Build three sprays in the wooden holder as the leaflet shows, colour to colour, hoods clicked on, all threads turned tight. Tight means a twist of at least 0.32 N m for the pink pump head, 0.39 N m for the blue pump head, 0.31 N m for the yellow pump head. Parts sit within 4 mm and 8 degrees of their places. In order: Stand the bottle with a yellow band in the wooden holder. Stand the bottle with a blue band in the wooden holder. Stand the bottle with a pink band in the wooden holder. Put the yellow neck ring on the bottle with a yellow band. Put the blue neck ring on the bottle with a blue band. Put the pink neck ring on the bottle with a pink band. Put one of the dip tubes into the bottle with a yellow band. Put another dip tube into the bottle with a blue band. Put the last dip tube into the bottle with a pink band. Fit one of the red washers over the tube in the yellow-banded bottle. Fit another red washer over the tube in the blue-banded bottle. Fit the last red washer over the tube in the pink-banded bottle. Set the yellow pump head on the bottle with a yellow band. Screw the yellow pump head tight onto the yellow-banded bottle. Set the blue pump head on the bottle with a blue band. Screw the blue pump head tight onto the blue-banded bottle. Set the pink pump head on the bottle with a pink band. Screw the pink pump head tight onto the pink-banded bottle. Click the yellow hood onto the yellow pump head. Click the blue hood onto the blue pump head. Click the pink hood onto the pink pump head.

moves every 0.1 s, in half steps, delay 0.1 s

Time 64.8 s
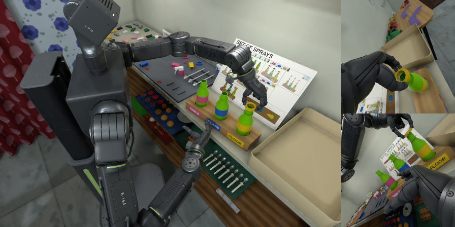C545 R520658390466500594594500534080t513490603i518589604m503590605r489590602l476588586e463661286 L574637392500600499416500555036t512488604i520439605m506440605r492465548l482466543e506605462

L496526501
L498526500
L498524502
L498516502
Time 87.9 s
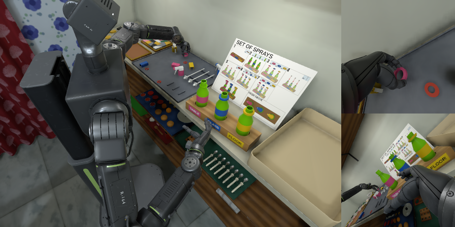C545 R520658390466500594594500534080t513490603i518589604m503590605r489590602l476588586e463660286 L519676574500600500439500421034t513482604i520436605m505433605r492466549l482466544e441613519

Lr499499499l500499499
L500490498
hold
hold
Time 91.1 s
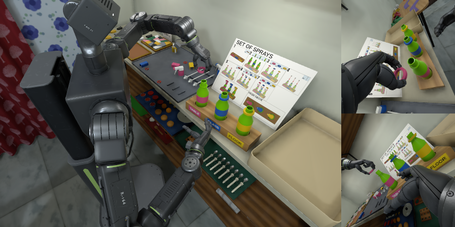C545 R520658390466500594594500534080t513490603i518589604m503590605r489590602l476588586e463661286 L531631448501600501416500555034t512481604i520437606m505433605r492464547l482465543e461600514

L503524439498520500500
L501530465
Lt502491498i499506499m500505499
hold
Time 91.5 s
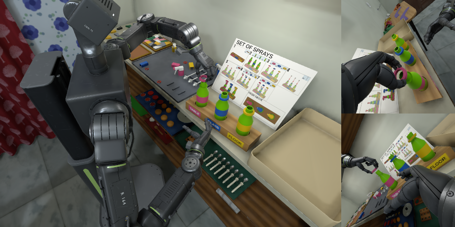C545 R520658390466500594594500534080t513490603i518589604m503590605r489590602l476588586e463660286 L532635440500600501421500562034t512481604i520437606m505433605r492464547l482465543e467601511

hold
L498500500t501490498m500504499
hold
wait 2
L496500503
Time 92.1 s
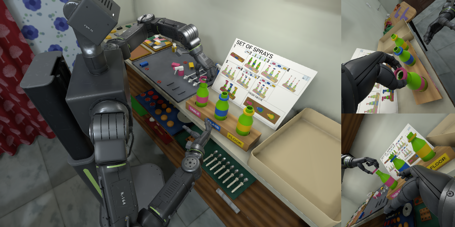C545 R520658390466500594594500534080t513490603i518589604m503590605r489590602l476588586e463660286 L532635440500600500421500562034t513482604i520437606m505433605r492464547l482465543e467601511

hold
hold
hold
L498502498
L500504498
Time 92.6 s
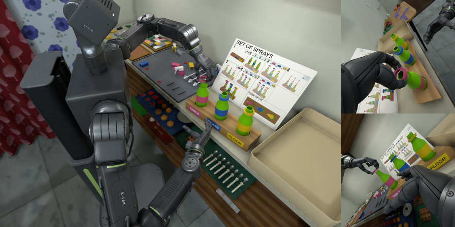C545 R520658390466500594594500534080t513490603i518589604m503590605r489590602l476588586e463660286 L532636440500600500421500562034t513482604i520437606m505433605r492464547l482465543e466601512

L498510498t499490498
L498516498
L498522500
L498528500
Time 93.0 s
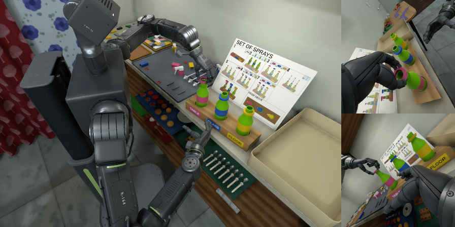C545 R520658390466500594594500534080t513490603i518589604m503590605r489590602l476588586e463660286 L532638440500600500421500562034t512482604i520437606m505433605r492464547l482465543e466603512

L498528500
L498524500
L498514500
Lt502490498
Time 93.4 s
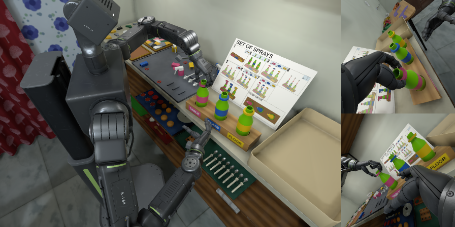C545 R520658390466500594594500534080t513490603i518589604m503590605r489590602l476588586e463660286 L532643440500600500421500562034t511482604i520437606m505433605r492464547l482465543e466605512

L498502498
hold
hold
L498500500t501495499i499503499m500502499
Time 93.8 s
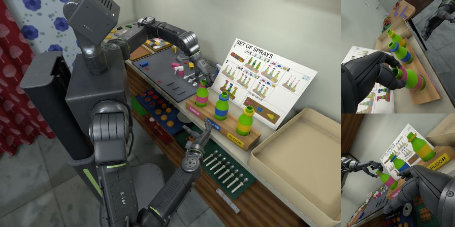C545 R520658390466500594594500534080t513490603i518589604m503590605r489590602l476588586e463660286 L532643440500600500421500562035t512482604i520437605m505433605r492464547l482465543e466605512

L498498500t499500500i500500501m500500501
Lt500501500i500499500m500499500
L498496500t500501500i500498500m500498500
L498488500t500502500m500498500e502488498
L498478500t500503500i500497500m500497500
L498462498t500510500i500492500m500492500r500502502l500500502
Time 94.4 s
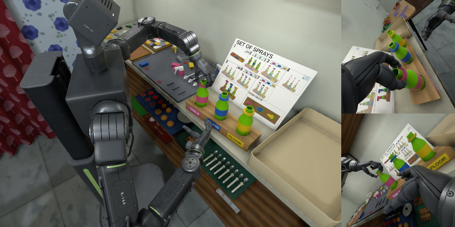C545 R520658390466500594594500534080t513490603i518589604m503590605r489590602l476588586e463660286 L532642440500600500421500562039t512484604i520434606m505430605r492464547l482465543e466603512

L498452498t501510500m500494500r500501503l500501503
L498448498m500497500r500502505l500502505
L498454500m500502500r500501504
L498460500m500502500l500500503
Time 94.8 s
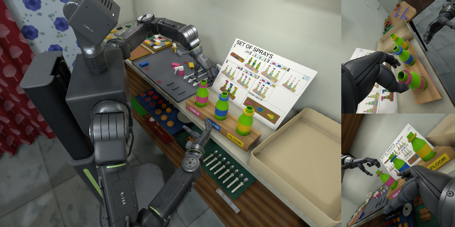C545 R520658390466500594594500534080t513490603i518589604m503590605r489590602l476588586e463660286 L532634440500600500421500562056t513494604i520427606m505425605r492466551l482467547e466600511

L498468500r500500502l501500501
L498478498r500500502l501500501
Ll500500501
Lr500500502l500500501
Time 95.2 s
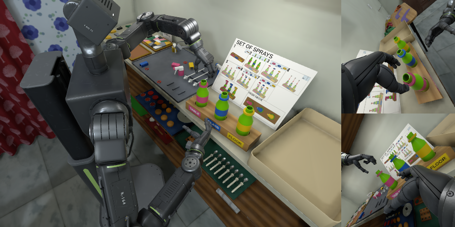C545 R520658390466500594594500534080t513490603i518589604m503590605r489590602l476588586e463660286 L532629440500600500421500562056t513495604i520427606m505426605r492466554l482467549e467598511

Ll500500501
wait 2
Lt500502500i499497500m500505499
Lt500507500i497492500m499518492
Lt500512500i495488499m499531477
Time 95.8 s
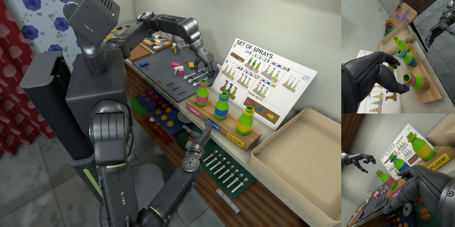C545 R520658390466500594594500534080t513490603i518589604m503590605r489590602l476588586e463660286 L532629440500600500421500562056t513497604i519423606m505433603r492466556l482467550e467598511

Lt500513499i495489498m500530466
Li496492498m501518468
Lt500504499
Lm500501492
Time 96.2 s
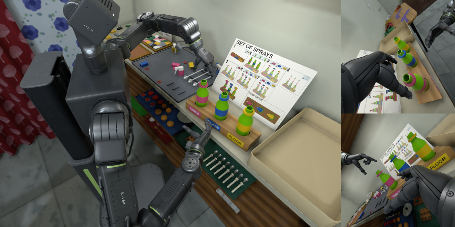C545 R520658390466500594594500534080t513490603i518589604m503590605r489590602l476588586e463660286 L532629440500600500421500562060t513510603i513411604m505463566r492466556l482467550e467598511

Lm500500497
hold
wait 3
L494486515502502498500t500492501i499510500
L489480532503504495500t500489497i499516492
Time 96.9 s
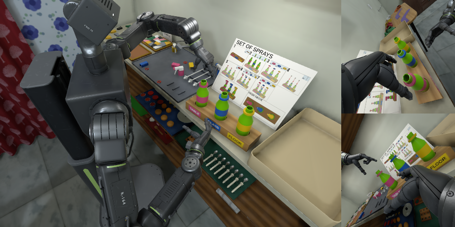C545 R520658390466500594594500534080t513490603i518589604m503590605r489590602l476588586e463660286 L532628440501600501422500562057t513508604i513413604m505463563r492466556l482467550e466598511

L482498557507508491500t500486491i500516488
L475526578510510486500t500488487i501511488
L473552593512512486500t500489489i501510494
L472566599512512486500t501489494i501511498
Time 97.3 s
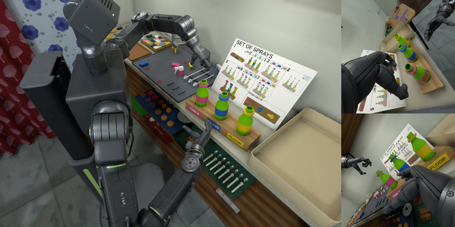C545 R520658390466500594594500534080t513490603i518589604m503590605r489590602l476588586e463660286 L529631453508600505425502566030t513491593i513433591m505463563r492466556l482467550e455602516

L472572599510512488500t501489498i501511500
L470572599510510488500t501489499i500505500
L470572599512510488500t500494500i500502500
L470572599513510490500t499502499i500502499m500500499r500500499
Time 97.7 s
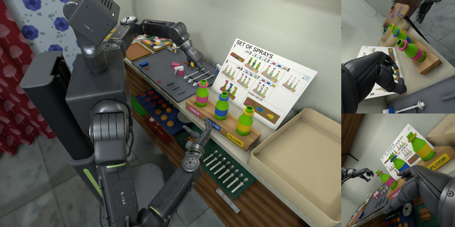C545 R520658390466500594594500534080t513490603i518589604m503590605r489590602l476588586e463660286 L524644471516598511430504572013t514479590i514442591m505463563r492466556l482467550e438607520

L472574599513510490500t499506500i500502500m501500500r500500499
L472574599513510490500t500499500r500501500
L472574597513512490500r500500501
L472572597515512490500t501496500
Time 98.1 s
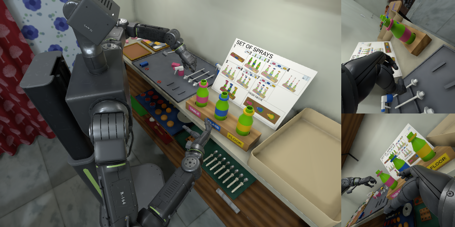C545 R520658390466500594594500534080t513490603i518589604m503590605r489590602l476588586e463660286 L520658489523596516435503576013t513480591i514444591m506464562r492467555l482467550e425608520

L473570591515512490500t501500500i500501500m499500500
L476568582513510490500t501497499i501505499m499500499r500500499l500500499
L481562563509506493500t501500500i500501500m499500500l501500500
L486554544t500497499i500503499m500500499
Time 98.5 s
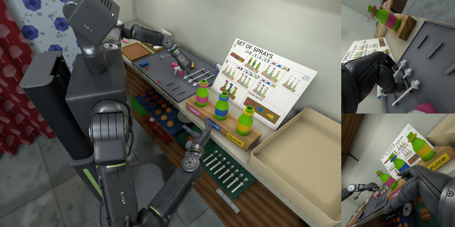C545 R520658390466500594594500534080t513490603i518589604m503590605r489590602l476588586e463661286 L516670504530593521440501580010t514477590i515447591m505464562r492466555l482467549e420608519

L491534524t500500501i500498501m500500501l500500501
hold
L498502500502500500500
Lr500500501
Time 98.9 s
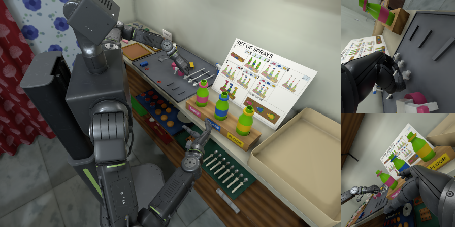C545 R520658390466500594594500534080t513490603i518589604m503590605r489590602l476588586e463661286 L515675507530593522441500580010t514477591i515445592m505464563r492466555l482467550e420609519

hold
L500502498
L499514496
L499528494
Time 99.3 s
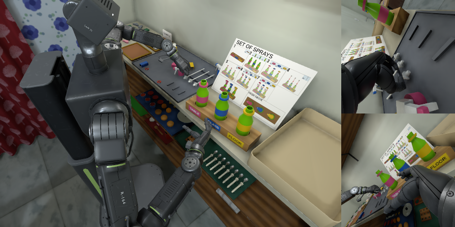C545 R520658390466500594594500534080t513490603i518589604m503590605r489590602l476588586e463661286 L515675507530593522441500581010t514477591i515445592m505464563r492466556l482467550e421609519

L499536494500502500500
L499536496
L497528496
L498520498
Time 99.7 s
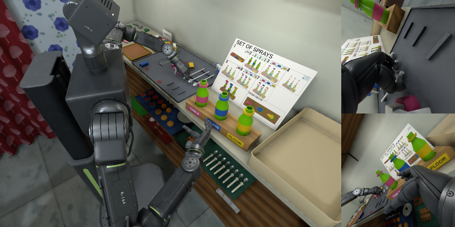C545 R520658390466500594594500534080t513490603i518589604m503590605r489590602l476588586e463661286 L515682506530593522441500581010t514477591i515445592m505464563r492466556l482467550e423610520

hold
hold
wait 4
L499498496
hold
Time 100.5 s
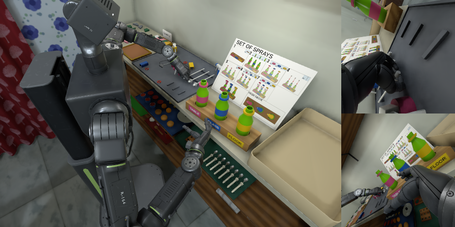C545 R520658390466500594594500534080t513490603i518589604m503590605r489590602l476588586e463661286 L515683506530593522441500581010t514477591i515445592m505464563r492466556l482467550e423611520

hold
hold
Lt500497500i500503500
Lt500495500i500505500
Li500505500
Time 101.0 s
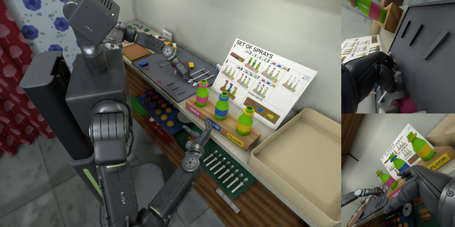C545 R520658390466500594594500534080t513490603i518589604m503590605r489590602l476588586e463661286 L515683506531593522441500581007t514475591i515447592m505464563r492466556l482467550e423611520

Li500506500
Lt500498500i501506500
Lt500503499i501506499
Lt500500498i500502498m500500499r500500499l500500499
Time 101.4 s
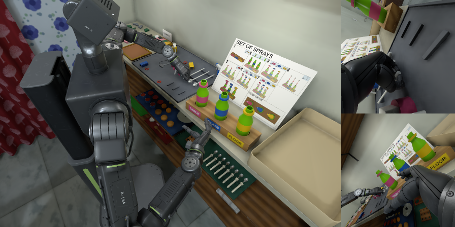C545 R520658390466500594594500534080t513490603i518589604m503590605r489590602l476588586e463661286 L515683506531593522441500581003t514474591i515452593m505464563r492466556l482467550e423611520

Lt501496497i501503497m500500497r500500498l500500498
Lt501494498r500500497l501500498
L498492498t501494498i501504498m500500497l501500498
L498484498m500500497r500500498l501500498
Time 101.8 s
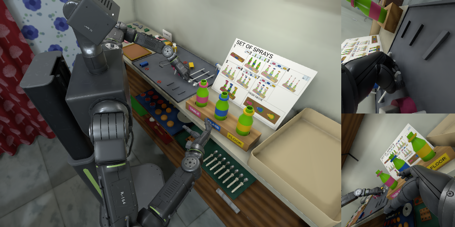C545 R520658390466500594594500534080t513490603i518589604m503590605r489590602l476588586e463661286 L515683506530593522441500581002t515473590i516453591m505464560r492467553l482467548e423611520

L498472500i500505498r500500498
L500464500m500500497r500500498l500500498
L500458498r500500498l500500498
L500462498
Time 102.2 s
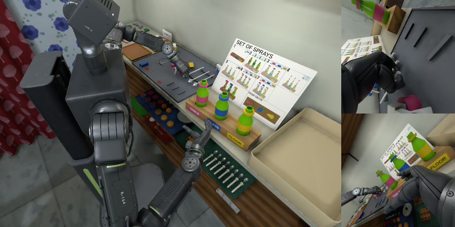C545 R520658390466500594594500534080t513490603i518589604m503590605r489590602l476588586e463661286 L515677506531593522441500581002t515473590i515453592m505464556r492467551l482467546e421609520

L498474498m500500498r500500498l500500498
hold
hold
Lm500499498r500499499l500499499
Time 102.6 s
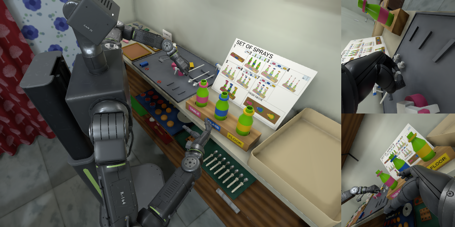C545 R520658390466500594594500534080t513490603i518589604m503590605r489590602l476588586e463661286 L515674506531593522441500581002t515473590i515453592m505463553r492466549l482466544e421609519

hold
L499494496
L498478484
L497458466496500501500r499499499l500499499
L497444442484498504500
L499436423471496508500
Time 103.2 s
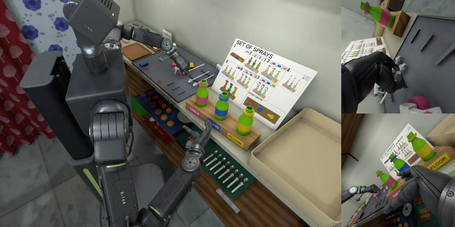C545 R520658390466500594594500534080t513490603i518589604m503590605r489590602l476588586e463661286 L515670502530593521441501581002t515473590i515453592m505463553r492465548l482465543e419608519

L498434407463494512500
L499434395459494512500t500496499r500499499
L506432390461496512500
L514430389463496512500
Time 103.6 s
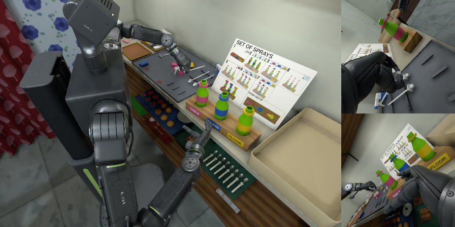C545 R520658390466500594594500534080t513490603i518589604m503590605r489590602l476588586e463661286 L515659486523597502438514577003t515473590i515453592m505463553r491465547l482465543e421608520

L525430393464494513500
L535428396466494515500
L544428400467494521500
L550428404467492525500e602500495
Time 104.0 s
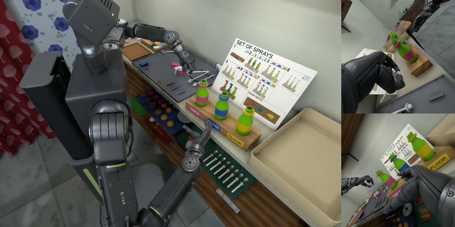C545 R520658390466500594594500534080t513490603i518589604m503590605r489590602l476588586e463661286 L520646466515597482434524571003t515473590i515453592m505463553r491464547l482465543e433609520

L557428405468492529500e609496488
L561428406470492529500e612488481
L563428408472492526500
L566430411471492524500
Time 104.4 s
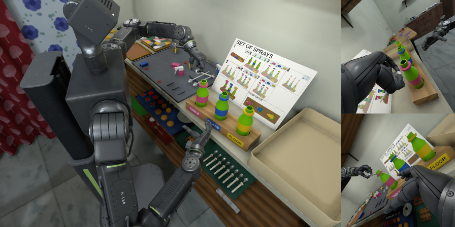C545 R520658390466500594594500534080t513490603i518589604m503590605r489590602l476588586e463661286 L530634449499593464426524563003t515473590i515453592m505463553r491464547l482465543e453608517

L568430411471492524500
L568430413471492524500
L568430411474490526500
L568430411474490526500
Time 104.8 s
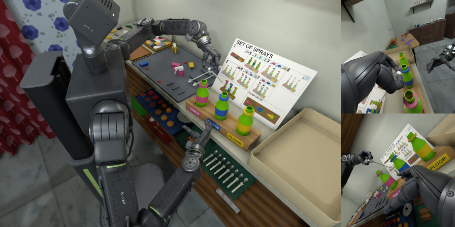C545 R520658390466500594594500534080t513490603i518589604m503590605r489590602l476588586e463660286 L542621433486584448420521556003t515473590i515453592m505463553r491464547l482465543e472605509

L568430411473490524500e585478435
L568432413471492524500e581478429
L566432413471490524500e576474424
L566432413471490524500
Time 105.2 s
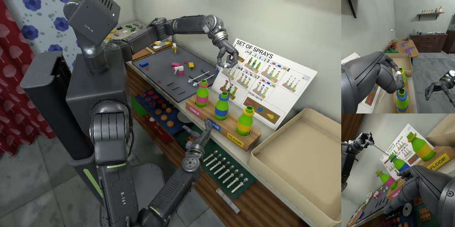C545 R520658390466500594594500534080t513490603i518589604m503590605r489590602l476588586e463660286 L554608417476571434414516549003t514473590i515453592m505463553r491464547l482465543e487601496

L568432411471490524500
L566436413472490526500
L563448418472490526500
L554466429473490524500
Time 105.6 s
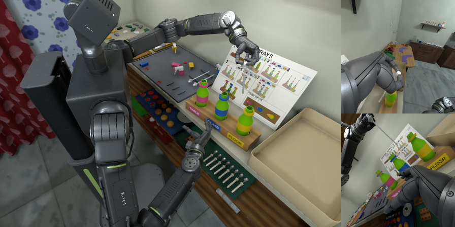C545 R520658390466500594594500534080t513490603i518589604m503590605r489590602l476588586e463661286 L566596401469555422410508542003t514473590i515453592m505463553r491464547l482465543e498598480

L541494447480492517500
L526516468
L514520486494496503500
hold
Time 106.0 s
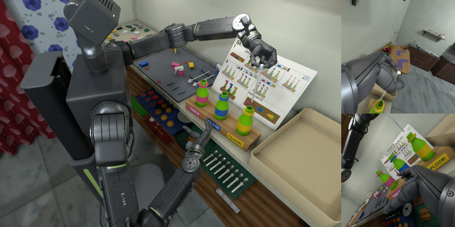C545 R521658390466500594594500534080t513490603i518589604m503590605r489590602l476588586e463661286 L573595391466543416408503538003t514473590i515453592m505463553r491464547l482465543e503600471

L498504500
hold
hold
L497502505497500505500
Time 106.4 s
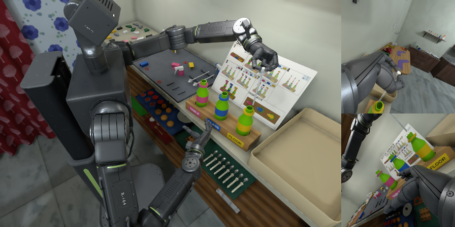C545 R520658390466500594594500534080t513490603i518589604m503590605r489590602l476588586e463661286 L573596391467542415407503538003t514473590i515453592m505463553r491464547l482465543e503601471

L497506507495500509500
L497516507495500509500
L497528505e501512504
L496550503
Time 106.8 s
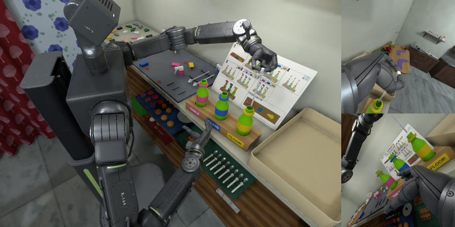C545 R520658390466500594594500534080t513490603i518589604m503590605r489590602l476588586e463661286 L573598391465539414407500538003t514473590i515453592m505463553r491464547l482465543e503602472

L496570503
L496586503
L498596502
L498602500
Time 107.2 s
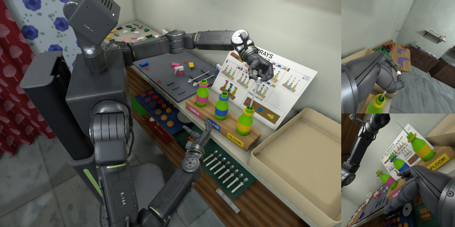C545 R520658390466500594594500534080t513490603i518589604m503590605r489590602l476588586e463660286 L573610391465538414407500537003t514473590i515453592m505463553r491464547l482465543e502611473

L496602501e497558496
L496598501e495548497
L496590503
L498574502
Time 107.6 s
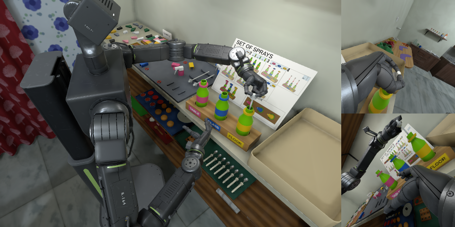C545 R520658390466500594594500534080t513490603i518589604m503590605r489590602l476588586e463660286 L573628391465538414407500538003t514473590i515453592m505463553r491464547l482465543e501620473

L498556500
L498532500
hold
hold
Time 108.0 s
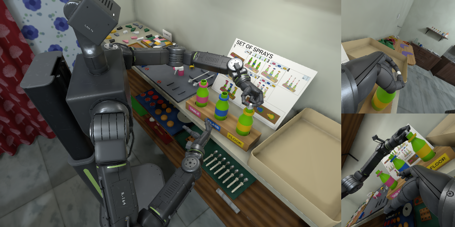C545 R521658390466500594594500534080t513490603i518589604m503590605r489590602l476588586e463660286 L573638391465538414407500538003t515473590i515453592m505463553r491464547l482465543e500624472

hold
Lt501498499i501503499
Lt499500500i500501500
L496496501t500501500i500499500
Lt500502500i500498500
Lt500502500i500497500
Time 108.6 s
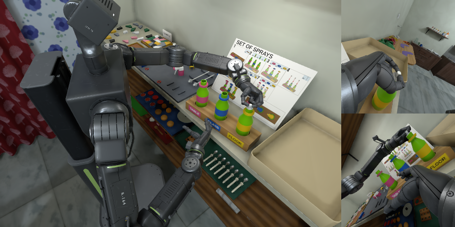C545 R520658390466500594594500534080t513490603i518589604m503590605r489590602l476588586e463660286 L573638391465538414407500538005t515475590i515451592m505463553r491464547l482465543e500624472

L498496502t500503500i500497500
L498490502t500504500i499494500m500501504r500500502l500501503
L498484500t500501500m500501506r500501503
L496472501m500501506r500502506l501502505
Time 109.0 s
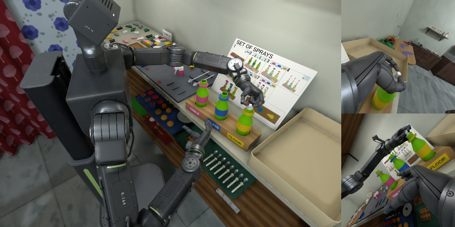C545 R520658390466500594594500534080t513490603i518589604m503590605r489590602l476588586e463660286 L573636392465538414407500538011t515478590i515446592m505464556r491465549l481466545e501624472

L496458503m500500505r500500504l500500503
L497436509505502491500m500500504r500500502l500500502
L499422518509504480500r500500502l500500501
L500430540516504471500l500500501
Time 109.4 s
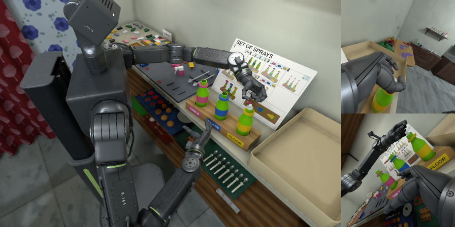C545 R521658390466500594594500534080t513490603i518589604m503590605r489590602l476588586e463660286 L573627393466542416408503538010t515477590i515445592m505464562r491465553l481466548e501618474

L501452564519504465500e489464534
L503484589523506462500r500500502l501500501e482476541
L501512603523506464500
L494532612523506466500
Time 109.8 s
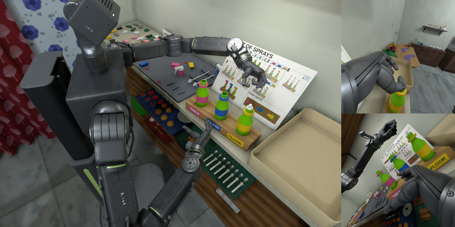C545 R520658390466500594594500534080t513490603i518589604m503590605r489590602l476588586e463660286 L574623407475559423411518542010t515477590i515445592m505464562r492466555l482467549e498614481

L487542615524506468500l500501501
L474544611526506470500
L465546604526508472500
L456544598531508475500e450502560
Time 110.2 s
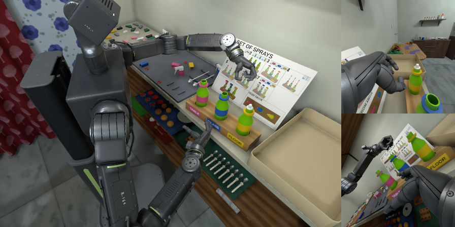C545 R520658390466500594594500534080t513490603i518589604m503590605r489590602l476588586e463660286 L571631427486574434417528549010t515477590i515445592m505464562r492466555l482467550e490617492

L451544592535508479500e446494559
L444544589539508478500e440490559
L439546590539510480500e436494556
L431548591539510480500e426494558
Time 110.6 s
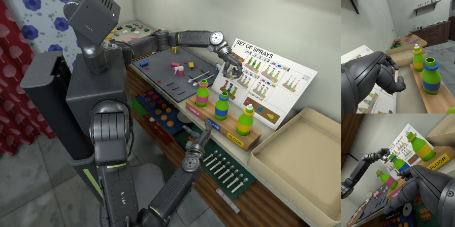C545 R520658390466500594594500534080t513490603i518589604m503590605r489590602l476588586e463661286 L563640444495588453424527559010t515477590i515445592m505464562r492466555l482467550e479616503

L427550592538510480500
L424550590538508480500
L424550590538508482500
L424552590538508482500
